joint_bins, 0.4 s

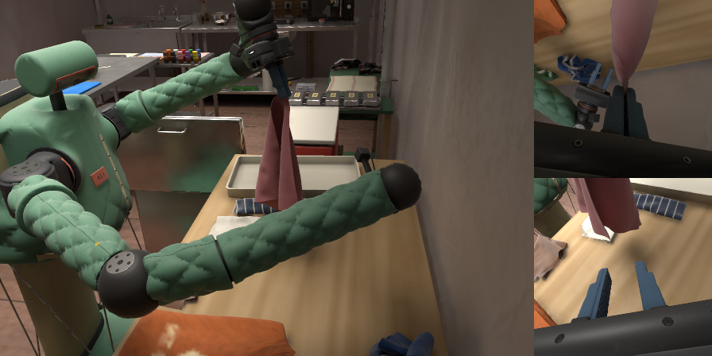R joints 92 45 -77 68 141 -110 -88, 851 -315 236, -50 64 -59, 79 61 0, 31. L joints 111 11 -69 87 -88 98 -137, 735 -179 461, 33 -23 -91, 58 81 0, 2. Torso joints 506. Base. Camera 799 -1165 746, -10 88 -46, 99 9 -4

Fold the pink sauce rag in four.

128 128 128 128 128 128 128 71 128 128 128 128 128 128 128 1 128 128 128 128
